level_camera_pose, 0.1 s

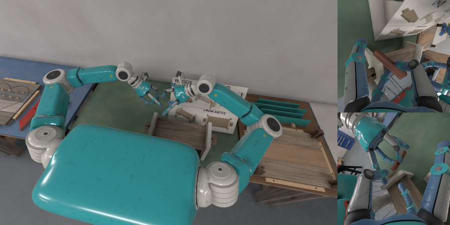R 4 590 491, -74 65 15, 64 76 -12, 34, tips 0 -24 123, 97 0 108, 0 23 123, -92 0 112. L -54 638 525, 63 77 -13, 67 -45 58, 11, tips 0 12 122, 76 0 122, 0 -12 121, -75 0 122. Base. Camera 878, 2 82 57, 100 -2 0
R501648373426565515564576488034t500500500i500500500m500500500r500500500 L486660381563577487567455558011t500500500i500500500m500500500r500500500 B500500500

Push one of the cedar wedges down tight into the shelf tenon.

Rr496500496 L487660381563577487568455558000t500480486m500531475 B500499518
